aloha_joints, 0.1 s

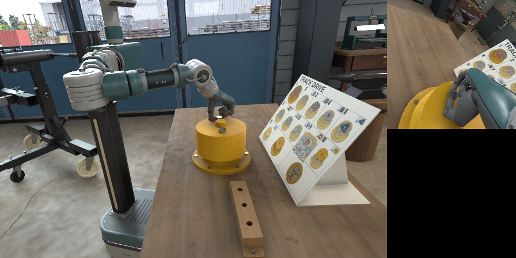R joints 85 62 -85 103 96 -55 -14, 544 -170 129, -1 0 -100, 60 80 -1, 8, tips 18 30 106, 18 63 108, 6 44 72, -10 41 63, -21 39 57. Torso joints 635. Base. Camera 687 -964 453, -27 87 -40, 96 27 -6
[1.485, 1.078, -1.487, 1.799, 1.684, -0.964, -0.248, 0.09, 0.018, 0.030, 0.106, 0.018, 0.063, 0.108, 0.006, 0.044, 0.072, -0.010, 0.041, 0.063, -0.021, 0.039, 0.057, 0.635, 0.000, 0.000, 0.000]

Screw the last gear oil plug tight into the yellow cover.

[1.533, 1.098, -1.550, 1.937, 1.328, -0.965, 0.373, 0.00, 0.020, 0.053, 0.093, 0.023, 0.040, 0.092, 0.006, 0.044, 0.069, -0.010, 0.041, 0.060, -0.020, 0.040, 0.055, 0.633, 0.000, 0.000, 0.000]
